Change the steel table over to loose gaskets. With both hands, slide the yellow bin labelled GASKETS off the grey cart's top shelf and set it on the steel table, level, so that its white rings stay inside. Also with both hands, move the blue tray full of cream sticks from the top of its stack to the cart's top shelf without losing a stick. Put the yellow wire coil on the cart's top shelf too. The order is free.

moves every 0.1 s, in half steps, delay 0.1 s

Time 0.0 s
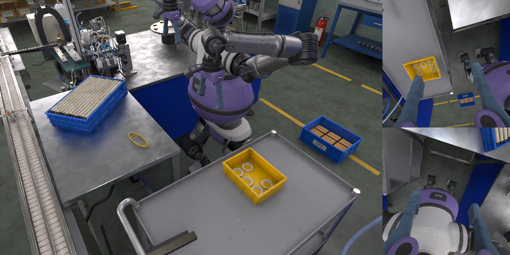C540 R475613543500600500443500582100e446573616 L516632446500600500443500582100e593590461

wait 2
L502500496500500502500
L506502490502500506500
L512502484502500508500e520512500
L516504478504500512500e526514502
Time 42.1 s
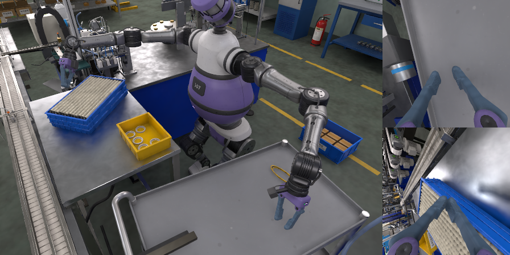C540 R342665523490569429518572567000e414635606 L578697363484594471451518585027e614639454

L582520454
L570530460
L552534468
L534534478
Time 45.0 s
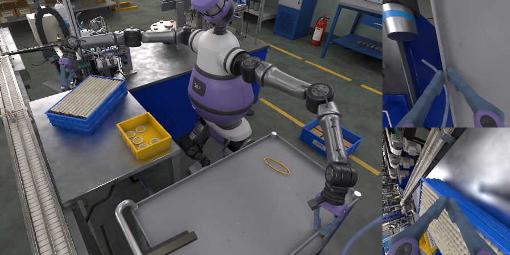C540 R342665523490570429518572567000e414635606 L610709364489593466439520576005e622636460

L500500516500494500500
hold
hold
hold
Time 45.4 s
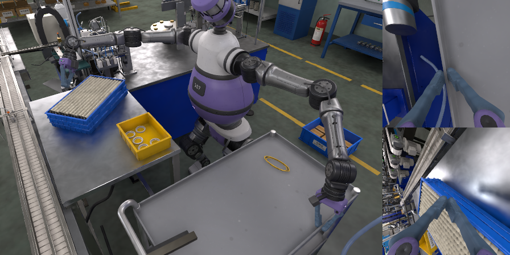C540 R342665523490570429518572567000e414635606 L612709367490593466436521574006e625635462

L494500502502498500518
hold
hold
hold
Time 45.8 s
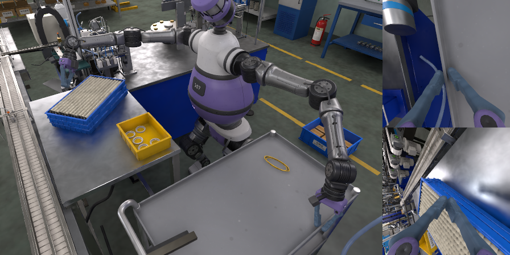C540 R342665523490570429518572567000e414635606 L611709367490594466436520575018e625635462

hold
L500500500
L500494500
L500484502
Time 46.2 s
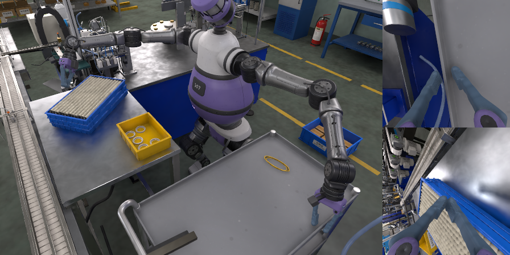C540 R342665523490570429518572567000e414635606 L611709367490594466436520574024e625635462

L492474506500500500504
L478464514500502502500
L462458526500506502508
L444458538502508502500
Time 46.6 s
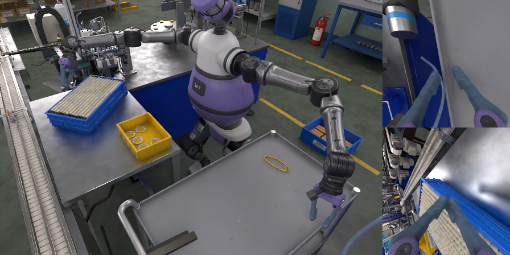C540 R342665523490570429518572567000e414635606 L608702369489594466437520575031e626633464

L430460546502510502504
L420462552504512502500
L416466556504512502503
L414470558502512502500
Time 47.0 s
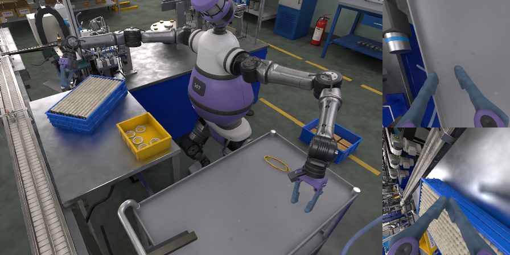C540 R342665523490570429518572567000e414635606 L592693380486594469443518580039e631629469

L414474558502512502504
L412476558504512504500
L412480560504512504503e500506498
L412484560504514504500
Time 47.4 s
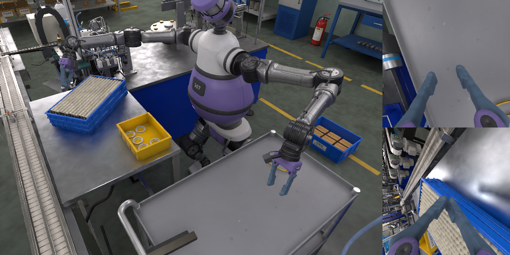C540 R342665523490570429518572567000e414635606 L573688393482594472450516585046e632627471

L410486560504514502504
L410488560504512502500
L410486558502512504504
L412486560502512504500
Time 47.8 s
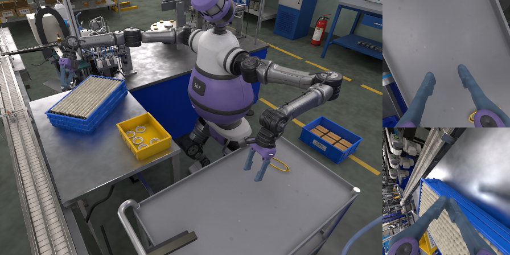C540 R342665523490570429518572567000e414635606 L553684406478594475458514590053e630628468

L412486560502512502503
L412486558504512502500
L410486558504512502504
L410486560502514504500
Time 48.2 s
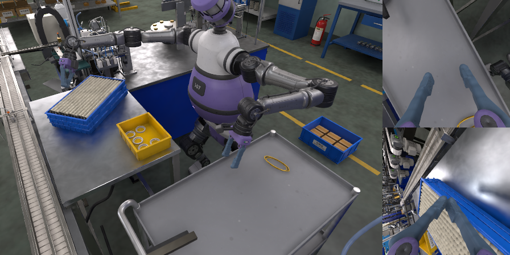C540 R342665523490570429518572567000e414635606 L533681420474594479466511593060e623632461

L412486560502514504503
L412486560504512502500
L410486560504512502504
L410486560502512502500
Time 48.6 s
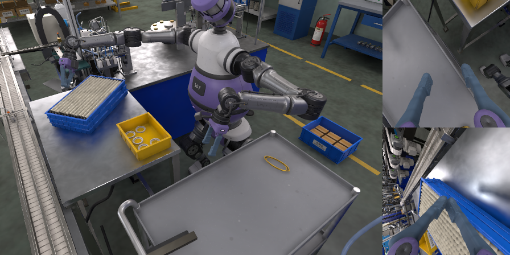C540 R342665523490570429518572567000e414635606 L513678433471594484475509596067e610639451

L412486560502512504503e414526464
L412486560502512504500e406518470
L412486560502512502504e400516474
L410486560502512502500
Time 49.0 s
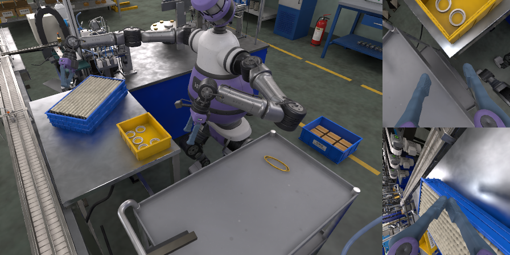C540 R342665523490570429518572567000e414634606 L494675446468594488484507598074e590645443

L410486560502512502504
L412486560502512504500
L414486560502512504503
L412486560502512502500
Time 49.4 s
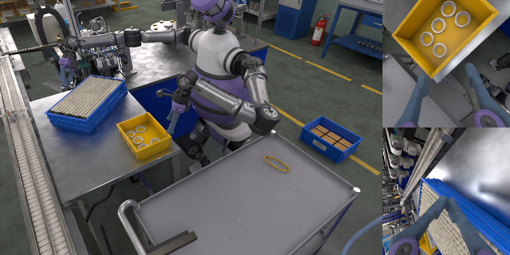C540 R342665523490570429518572567000e414635606 L474672460465593492493506600082e567648440

L410486560504514502504
L412486560502512504500e410494520
L414486560502512504503e412490526
L412488562502512504500e412488532
